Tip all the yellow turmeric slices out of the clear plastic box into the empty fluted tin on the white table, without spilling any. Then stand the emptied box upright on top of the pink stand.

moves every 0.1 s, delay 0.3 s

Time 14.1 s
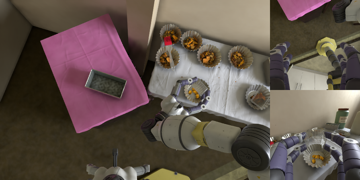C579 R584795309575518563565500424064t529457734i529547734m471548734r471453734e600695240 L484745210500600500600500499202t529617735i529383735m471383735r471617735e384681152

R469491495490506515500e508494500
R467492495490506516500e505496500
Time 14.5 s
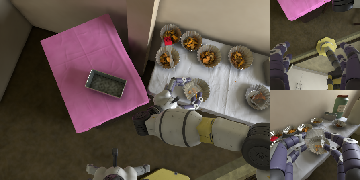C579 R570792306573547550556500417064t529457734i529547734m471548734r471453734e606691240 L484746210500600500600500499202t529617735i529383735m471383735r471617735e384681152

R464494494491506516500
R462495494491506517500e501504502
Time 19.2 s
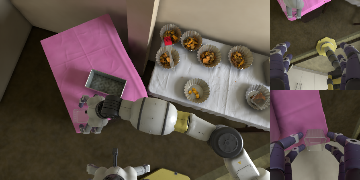C579 R436816276450587497507500400100t529440734i529565735m471558735r471442735e590734244 L484746210500600500600500499202t529617735i529383735m471383735r471617735e384681152

R513455501e514471503
R513454500i500497500e513473502
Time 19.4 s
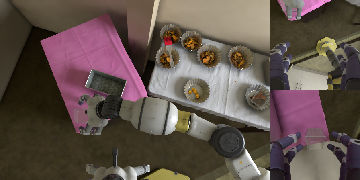C579 R437811276450587497506501400124t529428735i529578734m471571735r471429735e592731245 L484746210500600500600500499202t529617735i529383735m471383735r471617735e384681152

R510460501e508481501
R508470500e505487500
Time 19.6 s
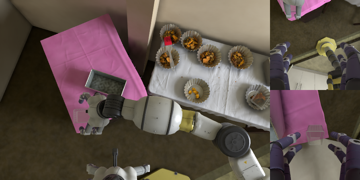C579 R439804276450586498506501400121t529428735i529575734m471572735r471428735e593728245 L484746210500600500600500499202t529617735i529383735m471383735r471617735e384682152

R504485500e502492499
hold
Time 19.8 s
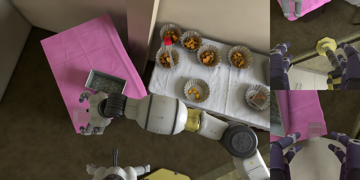C579 R441795276450586498506501400120t529428735i529574734m471572735r471428735e597722246 L484745210500600500600500499202t529617735i529383735m471383735r471617735e384681152

hold
hold
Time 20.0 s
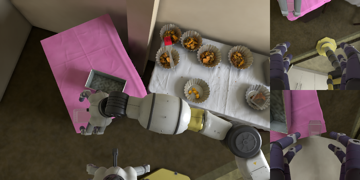C579 R443789276450587498506501400120t529428735i529573734m471572735r471428735e598719246 L484746210500600500600500499202t529617735i529383735m471383735r471617735e384681152

hold
hold
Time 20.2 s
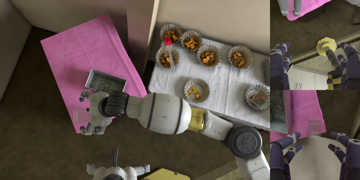C579 R443789276450587497506501400120t529428735i529573734m471572735r471428735e598718246 L484746210500600500600500499202t529617735i529383735m471383735r471617735e384682152

hold
hold
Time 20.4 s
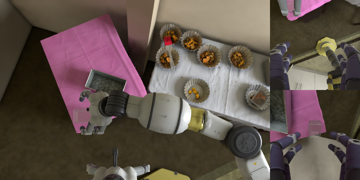C579 R443789276450587497506500400120t529428735i529573734m471572735r471428735e598718246 L484746210500600500600500499202t529617735i529383735m471383735r471617735e384682152

hold
hold
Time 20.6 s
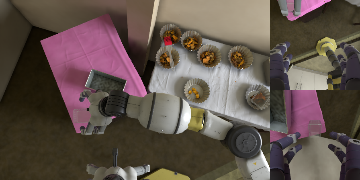C579 R443789276450587497506500400120t529428735i529573734m471572735r471428735e598718246 L484746210500600500600500499202t529617735i529383735m471383735r471617735e384681152

hold
hold
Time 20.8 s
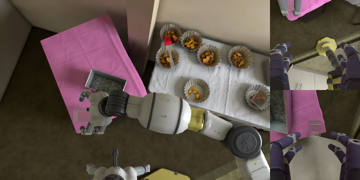C579 R443789276450587497506500400120t529428735i529573734m471572735r471428735e598718246 L484746210500600500600500499202t529617735i529383735m471383735r471617735e384681152

hold
hold
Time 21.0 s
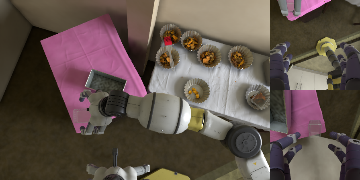C579 R443789276450587497506500400120t529428735i529573734m471572735r471428735e598718246 L484746210500600500600500499202t529617735i529383735m471383735r471617735e384681152

done
